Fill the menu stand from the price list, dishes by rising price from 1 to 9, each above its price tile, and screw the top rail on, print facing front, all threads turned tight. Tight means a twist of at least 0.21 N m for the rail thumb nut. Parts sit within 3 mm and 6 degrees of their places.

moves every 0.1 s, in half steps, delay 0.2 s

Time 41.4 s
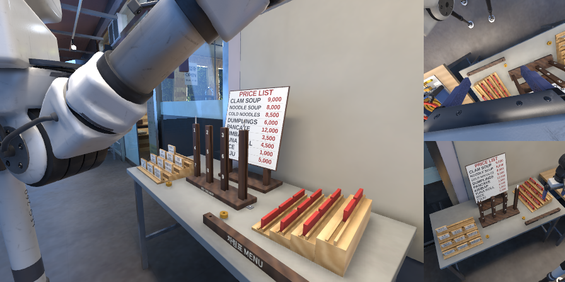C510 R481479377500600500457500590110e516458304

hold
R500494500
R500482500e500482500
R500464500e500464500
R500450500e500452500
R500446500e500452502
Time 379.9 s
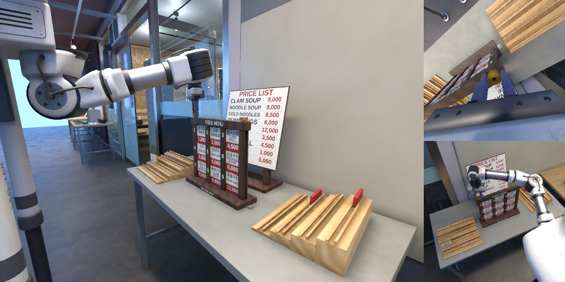C510 R482512497501600500483501599027e490468409

R502500499502626500500
R500500498502628500500
R500500498504628501500
R500500498504626501500
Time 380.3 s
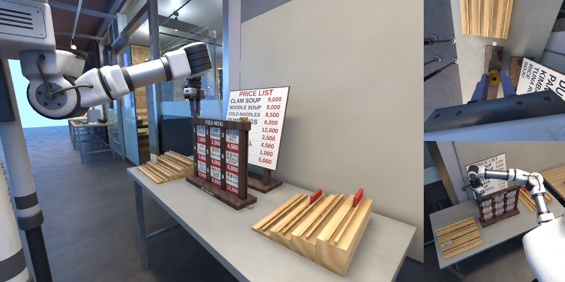C510 R482512497500600499565501576027e489464408

R500500498502626500500
R500500498502626500500
R500500498502628500500e501498496
R500500498502628500500
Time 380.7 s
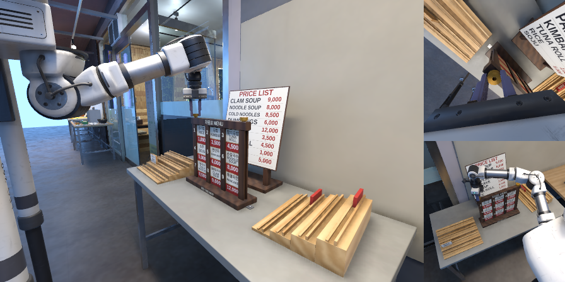C510 R482512497500600499599500510027e488460408

R500500498502626500500e501498496
R500500498502626500500e501500494
R500500498502626500500
R500500498501626502500e501500496
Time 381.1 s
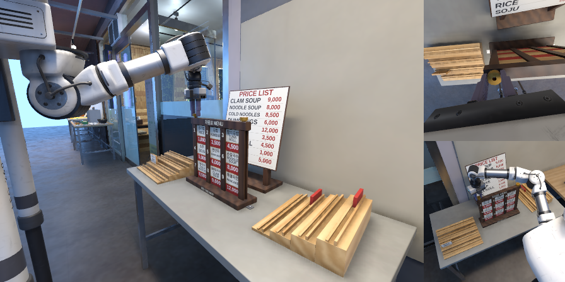C510 R482512497500600499563499423027e488458407

R500500498504626501500e504506499
R500500500504628501500
R500500500504628501500e503502495
R500500500504626501500e503504497
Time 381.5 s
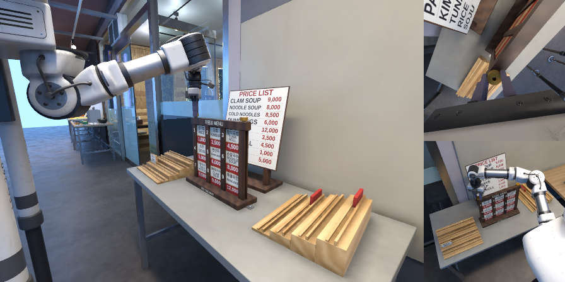C510 R482512497500600499481499402027e488459407

R500500500504626501500
R500500500504600501500
R500500500502554500500
hold
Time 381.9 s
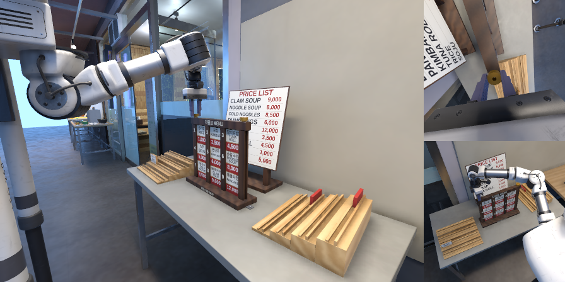C510 R482512497500600499413500451027e488458407

R500500500502502500500
hold
R500500500502500500511
hold
hold
